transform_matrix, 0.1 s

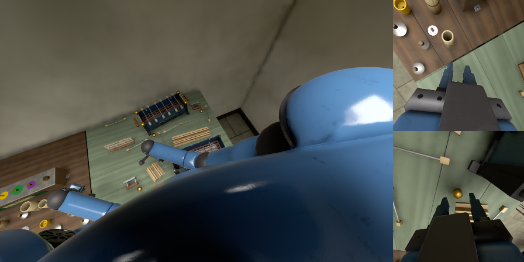R 393 107 54, 0 0 -100, -86 -52 0, 50. L 366 559 125, 27 32 -91, 77 -64 0, 27. Base. Camera 86 -26 930, 39 -18 -90, -42 -91 0
right matrix: 0.518 -0.855 0.003 0.393 -0.855 -0.519 -0.002 0.107 0.003 -0.002 -1.000 0.054; gripper: 0.050
left matrix: 0.582 0.766 0.272 0.366 0.694 -0.642 0.324 0.559 0.423 0.000 -0.906 0.125; gripper: 0.027
base: 0.000 0.000 0.000

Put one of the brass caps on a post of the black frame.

right matrix: 0.518 -0.855 -0.005 0.395 -0.855 -0.518 -0.004 0.107 0.001 0.006 -1.000 0.036
left matrix: 0.582 0.766 0.272 0.367 0.694 -0.643 0.324 0.559 0.423 0.000 -0.906 0.125
